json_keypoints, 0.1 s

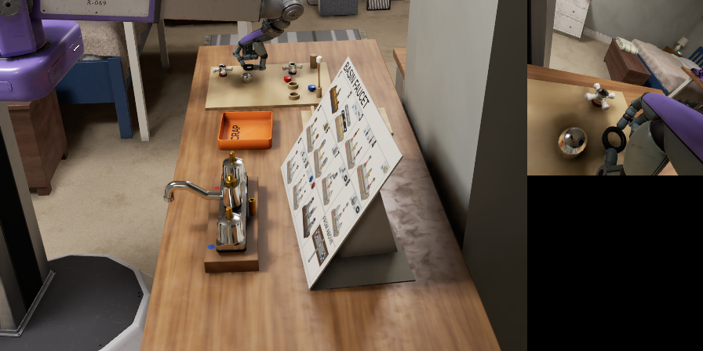R 555 376 22, -9 -15 -98, -87 49 0, 13, tips 17 25 104, 17 71 105, 7 33 77, -8 29 70, -17 31 62. Camera 832 -1480 824, -11 84 -53, 99 11 -4
{"arm": {"points": [565.6, 394.6, 140.5, 569.3, 368.6, 22.3, 540.8, 384.4, 22.4], "thumb": [17.4, 24.6, 104.1], "index": [17.2, 70.8, 105.0], "middle": [7.0, 33.4, 77.1], "ring": [-8.5, 29.3, 69.8], "little": [-17.3, 31.0, 61.7]}}

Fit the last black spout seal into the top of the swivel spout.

{"arm": {"points": [565.8, 391.5, 146.4, 568.0, 366.2, 28.3, 542.9, 380.6, 28.3], "thumb": [17.4, 27.2, 103.8], "index": [17.9, 68.8, 104.6], "middle": [7.0, 33.5, 77.3], "ring": [-7.9, 28.9, 67.8], "little": [-16.6, 31.2, 63.1]}}
